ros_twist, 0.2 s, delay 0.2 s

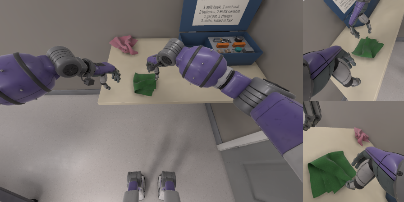R 586 -9 829, 0 0 -100, 88 48 0, 51, tips 15 14 125, 21 80 125, 4 79 126, -12 80 122. L 503 185 853, 0 0 -100, -82 58 0, 40, tips 15 -19 125, 21 -74 125, 4 -74 125, -13 -74 122. Base. Head 0 60. Camera 157 0 1285, 50 0 -87, 0 -100 0

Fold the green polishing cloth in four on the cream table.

right_twist: {linear: {x: 0.000, y: 0.000, z: -0.007}, angular: {x: 0.00, y: 0.00, z: 0.00}}
right_gripper: {position: 0.049}
right_thumb: {thumb_x: 0.000, thumb_y: 0.010, thumb_z: 0.000}
right_index: {index_x: 0.000, index_y: -0.008, index_z: 0.000}
right_middle: {middle_x: 0.000, middle_y: -0.008, middle_z: 0.000}
right_ring: {ring_x: 0.001, ring_y: -0.010, ring_z: 0.002}
left_twist: {linear: {x: 0.000, y: 0.000, z: 0.000}, angular: {x: 0.00, y: 0.00, z: 0.00}}
left_gripper: {position: 0.040}
left_thumb: {thumb_x: 0.000, thumb_y: 0.000, thumb_z: 0.000}
left_index: {index_x: 0.000, index_y: 0.000, index_z: 0.000}
left_middle: {middle_x: 0.000, middle_y: 0.000, middle_z: 0.000}
left_ring: {ring_x: 0.000, ring_y: 0.000, ring_z: 0.000}
cmd_vel: {linear: {x: 0.000, y: 0.000}, angular: {z: 0.00}}
head: {pan: 0.00, tilt: 0.00}
